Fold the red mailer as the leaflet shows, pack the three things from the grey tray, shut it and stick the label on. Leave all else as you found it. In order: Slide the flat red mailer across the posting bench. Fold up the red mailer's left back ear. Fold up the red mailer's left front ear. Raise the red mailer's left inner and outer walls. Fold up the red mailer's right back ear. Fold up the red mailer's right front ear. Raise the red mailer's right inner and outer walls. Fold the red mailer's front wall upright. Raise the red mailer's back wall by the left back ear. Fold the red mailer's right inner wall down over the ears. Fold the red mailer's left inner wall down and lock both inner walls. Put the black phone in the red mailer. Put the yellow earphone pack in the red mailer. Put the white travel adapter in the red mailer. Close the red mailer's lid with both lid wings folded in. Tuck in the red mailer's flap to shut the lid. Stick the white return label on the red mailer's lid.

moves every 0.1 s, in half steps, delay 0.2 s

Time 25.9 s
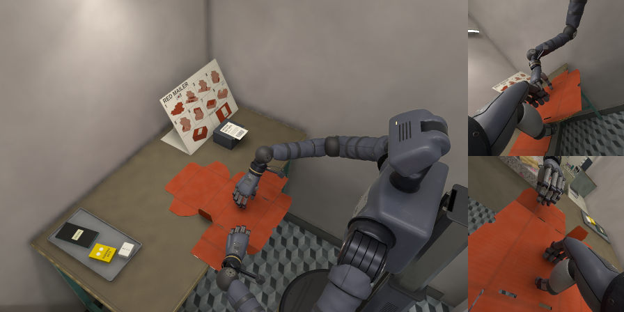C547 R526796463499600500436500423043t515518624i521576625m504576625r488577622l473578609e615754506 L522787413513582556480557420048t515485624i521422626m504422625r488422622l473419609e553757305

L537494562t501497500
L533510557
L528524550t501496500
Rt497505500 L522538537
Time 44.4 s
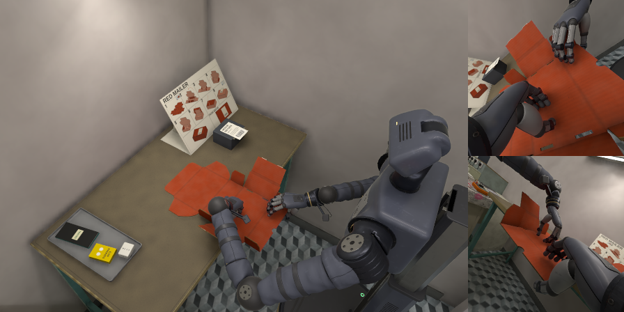C547 R556800449445583493417445497057t515511625i521583626m504583625r488583622l473585609e677777481 L513796444499600500452500412029t515476624i521435624m504430625r488429622l473427609e524752350

R461440521492506469500t498506500
R457456522491506465500t498509500 Lt500497500
R462472520492506469500t498510500 Li500498500
R477486514495504483500t499511500
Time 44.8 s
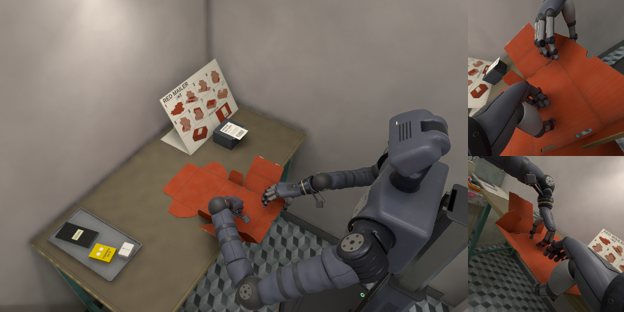C547 R550788454458590491409458502064t516504624i521583626m504583625r488583622l473585609e663777489 L513796444499600500452500412029t515476624i521434625m504430625r488429622l473427609e524752350

R491494505t500510500
R496498501499500498500t501509500 Lt500496500m500501500
Rt501508500 Lt501495499i501500500
Rt501508500
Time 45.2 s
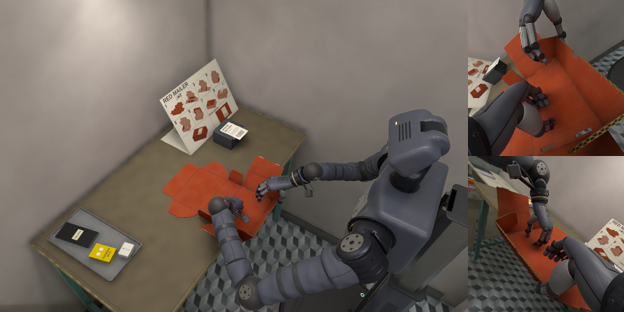C547 R546784456471595488404472507059t514509624i521583626m504583625r488583622l473585609e651776492 L513796444499600500452500412029t515475624i520433624m504430625r488429622l473427609e524752350

Lt501495500
R494498502499500496500t501501501i500506500m500506501r500506500l500503500
R488500508495502483500t501490501i500515500m500514500r500515500l500510498 Lt501494499i500501500m500501500
R479504513493504471500t501479499i500521499m500521500r500520500l500515495 Lt501495499
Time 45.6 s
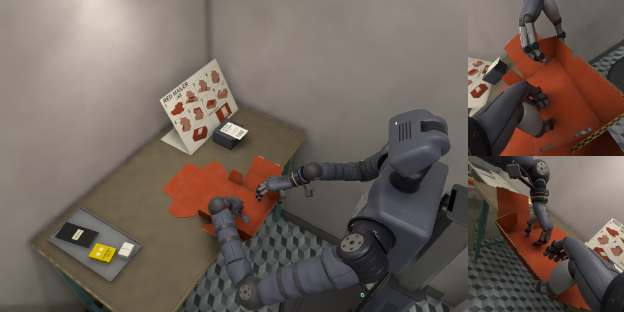C547 R546784456471595488404472507057t514511624i521583626m504583625r488583622l473585609e651776492 L513796444499600500452500412028t515475623i521433624m504431625r488429622l473427609e524752350

R469504514491504465500t500479496i500516498m500517499r500514500l500513495 Lt501497500i500500501
R466504513489506466500t499484495r500508499l500509495 Li500499501m500499501
R474506510490506468500t498492497m500503500r500504500 Lt501498501
R483510507490506468500t498499499 Lt501499500
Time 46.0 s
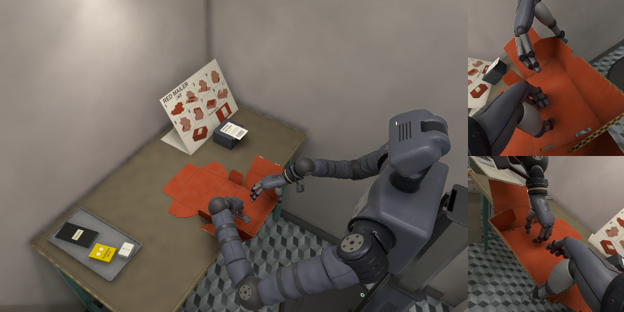C547 R543785457489598483401490511096t517489623i521605625m504603625r487603622l472600605e640775493 L513796444499600500452500412028t514475623i521433624m504431625r488429622l473427609e524752350

R488512508490506468500t498504501r500501500 Li500498500
R488514508490506470500t497508503l500499501 Lt501500500
R487512506492504475500t498511504
R487512506496502480500t497514505l499500500 Li500497501
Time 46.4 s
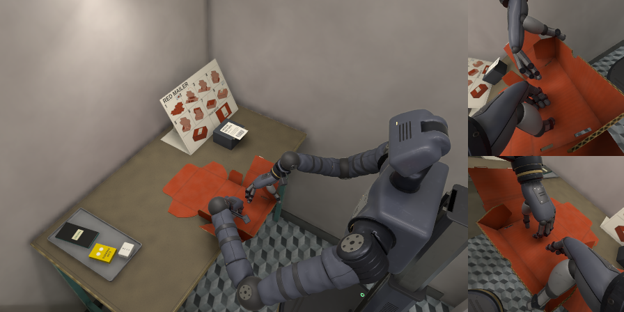C547 R541787459511596475402515516096t517480619i521602625m504607625r487607622l472604602e627772492 L513796444499600500452500412028t514475624i521433625m504431625r488429622l473427609e524752350

R490516507496502482500t498515505l500501500 Lt501500501
R489520506496504482500t497516505
R489522506496504482500t497518505
R489522506497502484500
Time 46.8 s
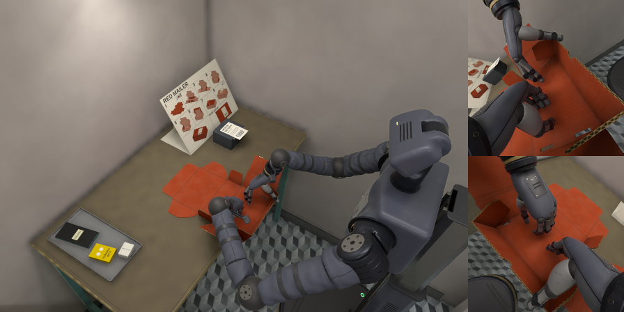C547 R540789459526592470407532518096t516480620i521602625m504606625r487607622l472603603e620770490 L513796444499600500452500412028t514475624i521433625m504431625r488429622l473427609e524752350

R493522504499500490500
Rr499502500
Rt497514504m499503500
Rt497511503r499504499 Lt502501500
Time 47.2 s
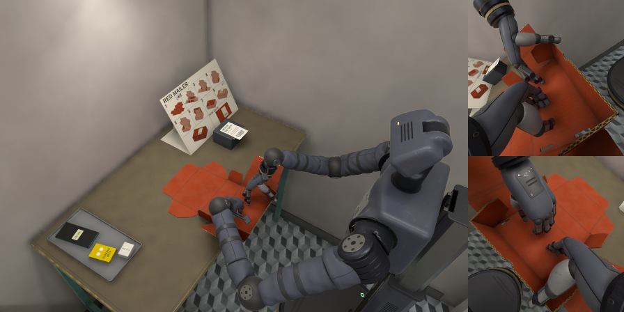C547 R539790459533589468410540519096t515484621i521602625m505604626r488605622l472604602e616768489 L513796444499600501452500412028t513475624i521432625m504431625r488429622l473427609e524752350

Rt497510502
Rt497509502m498505499r499505499
hold
Rt497507501m498506499r498506499 L497520499
Rt497506501r498507499 L492496507m500498500r500499500
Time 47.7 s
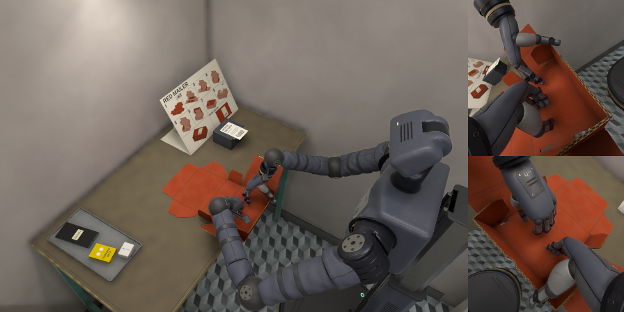C547 R539790459532589469410539519096t515487622i521602625m505604626r488604622l472604602e616768489 L513796444499600501452500412029t513476624i521433625m504431625r488429622l473427609e525752350

Rm499506499 L481466514t502502501i500496501m500497500r500498500l500499500
Rt498504500m499506499 L465442522500502500500t500503501i500497500m500497500l500498500
Rm499506499r498509498 L449440518
Rm499506499r498509497 L431446514499504498500i500499500
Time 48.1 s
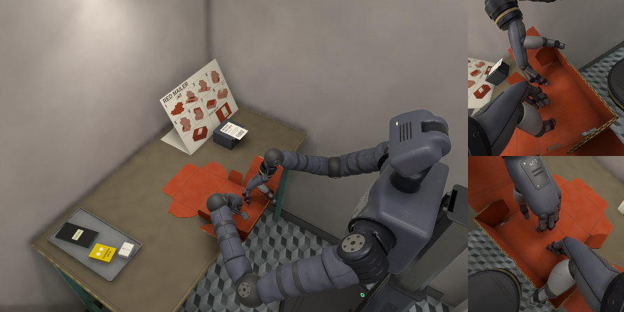C547 R539790459532590469410539520096t514489623i521602625m504605625r488604623l472604602e616768489 L511791446500600500452500412033t515477624i521429626m504429625r488428622l473427609e523751352

Rt497503501r498510497 L415450510499504498500i500499500
Rt498502501 L409460506500504500500
Rt499503501r498511497 L411476499500506500500
Rm500507500r498512496 L420500492
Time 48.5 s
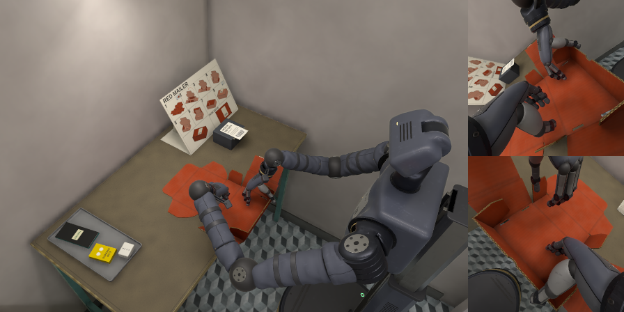C547 R539790459532590469410539520096t514489622i521602625m503606625r488604623l472604602e616769489 L495778448500600500449500414036t515479625i521428625m504428625r488427622l473425609e518743360

L431522486
Rr498513496 L456524489
hold
Rt499504501r498510497
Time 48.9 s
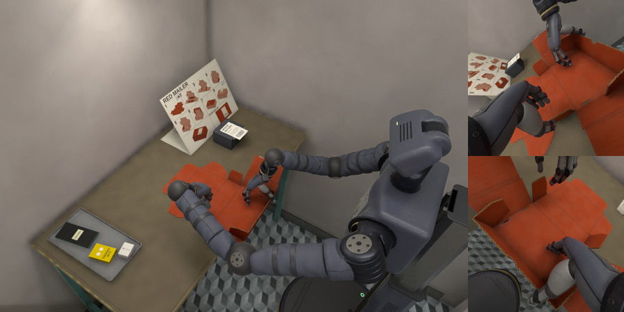C547 R539790459532590469410538520096t515489622i521602625m504606625r488607621l472604602e616769489 L480779445500600500447500415036t515479625i521428625m504428625r488427622l473425609e516736369

Rm500507499
Rm500507499 L494506502
Rr498508497
L492506502
L490508503
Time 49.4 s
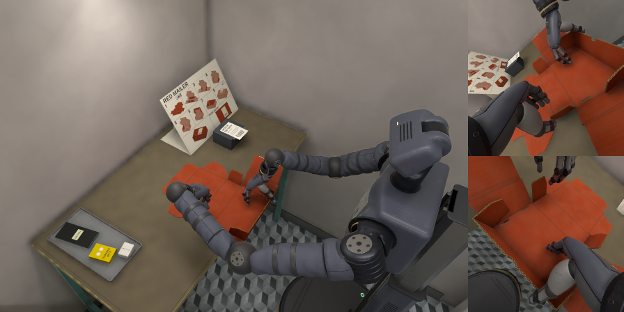C547 R539790459531590469410538520096t515489623i521603625m504606626r488608621l472604602e616769489 L480779445500600500447500415036t515479625i521428625m504428625r488427622l473425609e516735369

Rm500508499
Rr497507497
Rr497507498
Rm500508498
Rr498505499
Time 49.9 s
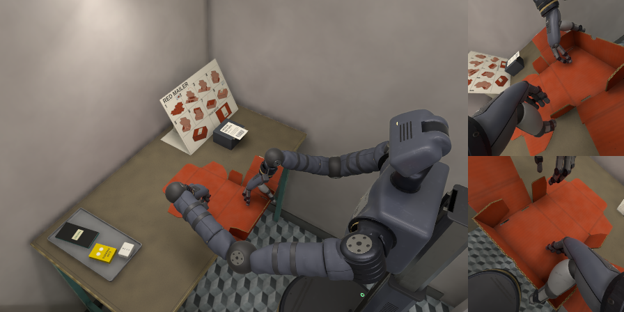C547 R539790459531590469410538520096t515489623i521603625m504606626r487609621l472604602e616769490 L479779445500600500447500415036t515479625i521428625m504428625r488427622l473425609e516735370

Rr498504499
hold
Rr498504499
Rm499505499r498503499 L495518504499500498500t500493500i500505500m500505500r500505500l500505500
L495540504499500496500
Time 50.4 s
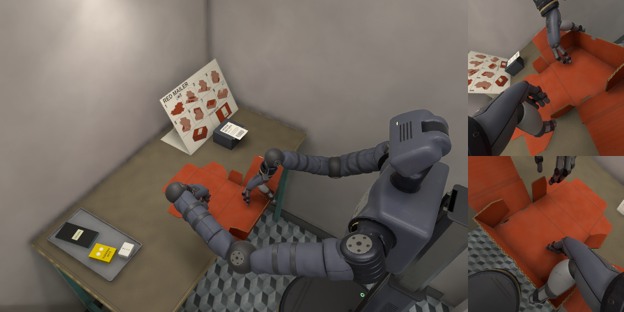C547 R539790459532590469410538520096t515489623i521603625m504608625r487609621l472604602e616768490 L479779445500600500447500415036t515479625i521428625m504428625r488427622l473425609e516735370

Rm499504500r498502499 L495548504497500497500t500494500i500505500m500505500r500505500l500505500
Rr498502500 L495542504497500497500t500494500i500505500m500505500r500505500l500505500
Rr498502500 L496528501497500497500t500495500i500505500m500505500r500505500l500505500
Rm499504500r499501500 L496514501t500495500i500505500m500505500r500505500l500505500
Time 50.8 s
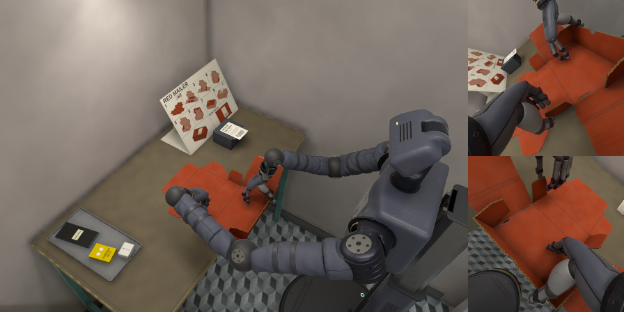C547 R539790459532590469410539519096t515489623i521603625m504608625r487609621l472604602e616768490 L479785445501600499447500415025t515473625i521432625m504432625r488432622l473430609e517736372

L495506504499500498500t500494500i500505500m500505500r500505500l500505500
Rm499504500 Lt500495500i500505500m500505500r500505500l500505500
Rr499501500 L497504505499500498500t500494500i500505500m500505500r500505500l500505500
Rm499504500 Lt500494500i500505500m500505500r500505500l500505500
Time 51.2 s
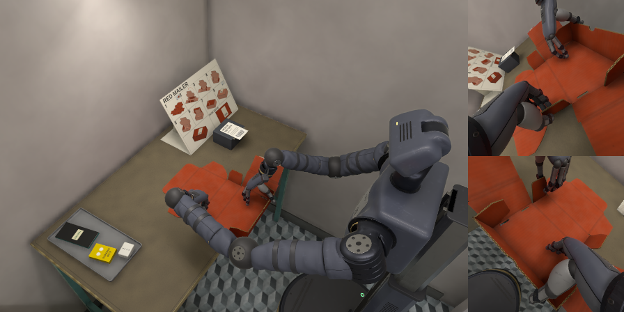C547 R538790459532590469410539519096t515489623i521603625m504607625r487608621l472604602e616768490 L479788445503600498448500415011t515465625i521439625m504440625r488439622l472437609e518737374

Rr499500500 L497502505t500494500i500505500m500505500r500505500l500505500
Lt500495499i500506500m500505500r500506500l500505500
Rm499503500 L497504505499500498500t501491497i500504499m500502499r500505500l500505500
L497504505t503475488i499511494m500506496
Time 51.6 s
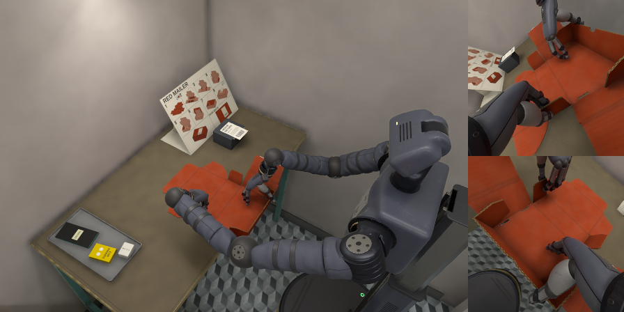C547 R538790459532590469410539519096t515489623i521603625m504607625r487608621l472604602e616768490 L479788446504600498448500415001t515460626i521445626m504445626r488446622l472444609e518736375

Rr499500501 L501500504502500506500t505462478i498518490m500509494
Rr499499501 L508494498510500518500t506460475i498522488m501512493e497524432
L514490491517500528500t505463477i497524488m501513493
L517488488520500529500
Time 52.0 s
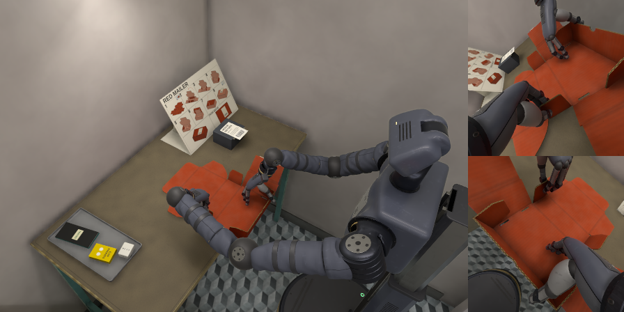C547 R538790460532590469410539519096t516489623i521603625m504606625r487607622l472604602e616768490 L480788446500600499448499415000t516456624i524445626m504444625r488450622l472448609e518737374

L519490488520500529500m500514493
Rr499500500 L519492488520500529500t506464478
R505524503497500490500t499503500 L519492488520500531500
Rm498505499 L521496487519500532500
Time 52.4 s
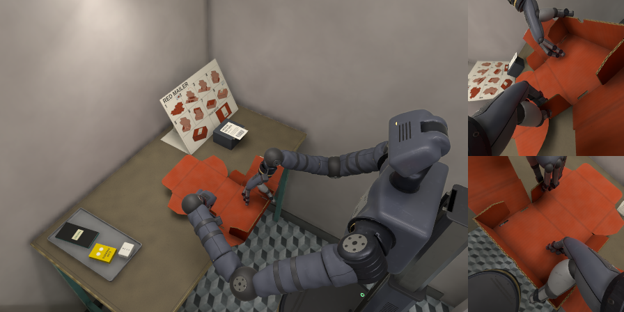C547 R538790459531590469410538519096t515489623i521604625m504606626r488607622l472604602e616768490 L483785444477596514448500415000t515456623i520444625m505444626r488450622l472448609e519744354

L521498487519500532500
L521498487520500531500
Rt501502500 L521502487520502531500
Rm497506499r498502500 L521506487519502532500
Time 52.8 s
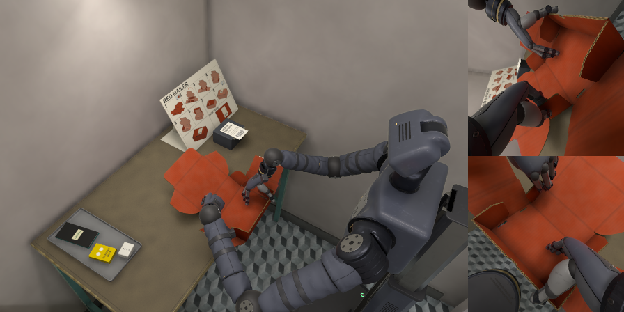C547 R538790459532590469410538519096t514490623i521604625m505605625r488606622l472604602e616768490 L487784441454585527448500415000t515456623i520444625m505444626r488450622l472448609e524748339

L521508487519500532500
Rm497507499 L521512487519500532500
Rt501501501 L521518487518500530500
Rm497506499 L522524484517500528500
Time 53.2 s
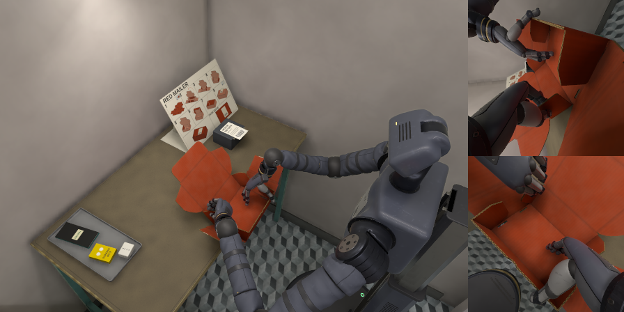C547 R538790459532590469410538519096t515491622i521604625m505606625r488606622l472604602e616768490 L491783438436566539448500415000t514456623i520444625m505444626r488450622l472448609e530752327

Rr497502500 L524528482514500525500m500515492
L522532483511500520500
Rt501504501 L517536486506500513500
Rm498504500 L513538488
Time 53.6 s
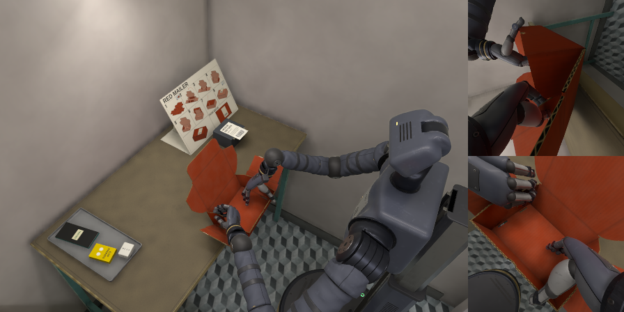C547 R538790459531590469409538519096t515488622i521604625m504607625r488607622l472604602e616769490 L497784435424545547447501415000t514456623i520444625m506444626r488450622l472448609e540757318

Rt501504501 L508536491498498501500t509465479i499525487
hold
Rm498502501
L492524501494500496500
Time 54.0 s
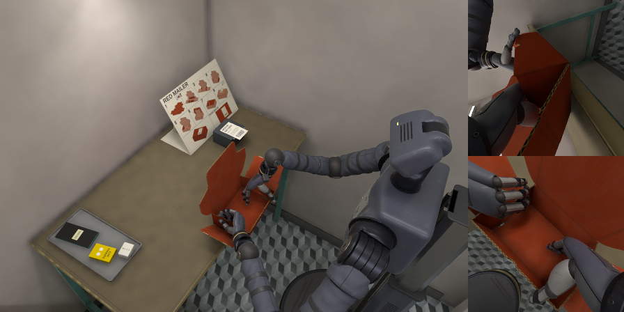C547 R538790459531590469409538519096t515489622i521604625m503608624r488608622l472604602e616769490 L500786433422538549447501415000t513456623i521444626m506444625r488450622l472448609e547761315

Rm499502501r497500500
Rm499502501
Rm499502501
Rm499501501r498500500
hold
Rr499500500 Lt510465479m499515491
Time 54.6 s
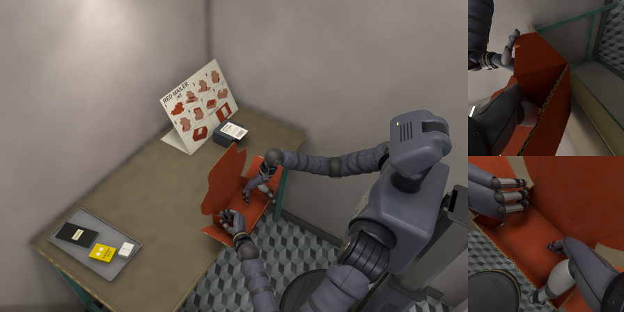C547 R538790459531590469409538519096t516489622i521604625m504608625r486607622l472604602e616769490 L500786433422538549447501415000t513456623i522444626m506444625r488450622l472448609e547760315

hold
Rm499501501
Rm499500501 Lm495517491
Rt500503501r500499500
hold
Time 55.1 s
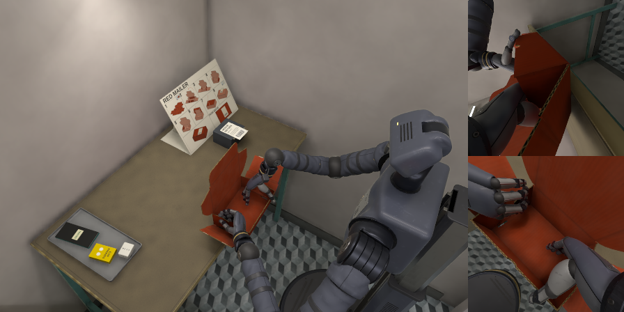C547 R538790459531590469409538519096t516489622i521604625m504608625r487607622l472604602e616769490 L500786433422538549447501415000t515456623i522445626m510445625r488450622l472448609e547761315

Rm498500501 Lt511465479m497516491
Rt499504501
Rm498500501
L489524499m500515492
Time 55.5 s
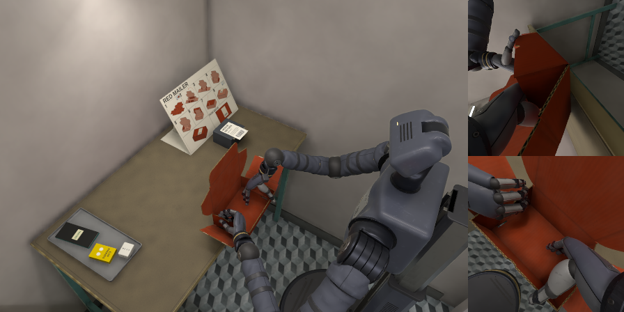C547 R538790460531590469409538519096t516488622i521604625m504607625r487607621l472604602e616769490 L501786433422539549447501415000t514456623i522444626m506444625r488450622l472448609e547761315

Rm498499501
hold
Lt511465479m496517490
Rr501500500
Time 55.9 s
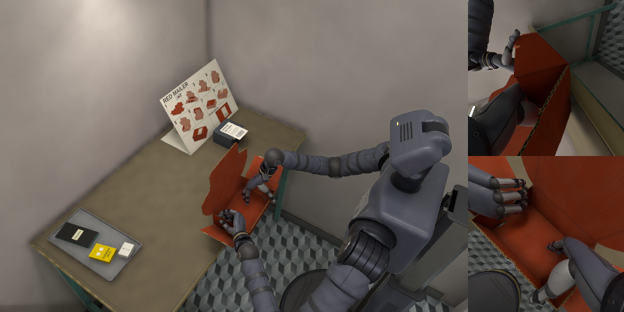C547 R538790460531590469410538519096t516489623i521604625m504607625r487607621l472604602e616769490 L501786433422538550447501415000t515456623i522445626m509445625r488450622l472448609e547760314

hold
Rm497498501 Li497525487m498516492
Rt499504500
Lt512465479m497517491
